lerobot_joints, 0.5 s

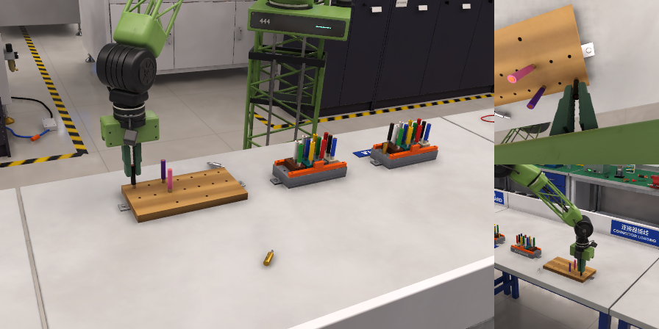R joints 11 69 67 0 44 -50, 1056 -193 47, 0 0 -100, 63 -78 0, 9. Torso joints 816. Base. Camera 1939 210 583, -87 -15 -46, -20 98 6
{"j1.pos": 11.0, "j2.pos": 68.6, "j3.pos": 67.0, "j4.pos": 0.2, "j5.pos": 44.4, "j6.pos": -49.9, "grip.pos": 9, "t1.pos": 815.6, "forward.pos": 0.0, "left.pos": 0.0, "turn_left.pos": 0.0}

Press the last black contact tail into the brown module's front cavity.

{"j1.pos": 10.6, "j2.pos": 65.7, "j3.pos": 68.8, "j4.pos": 0.2, "j5.pos": 45.5, "j6.pos": -49.5, "grip.pos": 0, "t1.pos": 815.9, "forward.pos": 0.0, "left.pos": -0.1, "turn_left.pos": 0.0}
